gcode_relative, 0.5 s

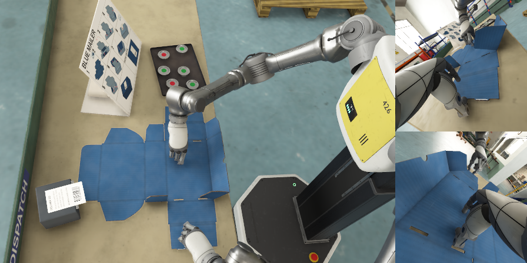R 604 -116 6, 1 1 -100, 7 100 1, 27, tips 15 21 121, 17 80 123, 7 47 80, -11 44 71. L 589 209 12, 16 -26 -95, -47 83 -31, 28, tips 15 -19 122, 17 -81 123, 7 -47 81, -11 -43 72. Base. Camera 725 492 1141, -15 -52 -84, -99 10 11

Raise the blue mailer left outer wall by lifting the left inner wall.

T1 G91 G1 X0.0 Y0.0 Z0.0 A0.0 B0.0 C0.0 S32.8
T2 G91 G1 X1.2 Y-5.4 Z0.7 A0.0 B0.0 C0.0 S15.2
T2 M100 (thumb) 0.8 -3.5 0.0
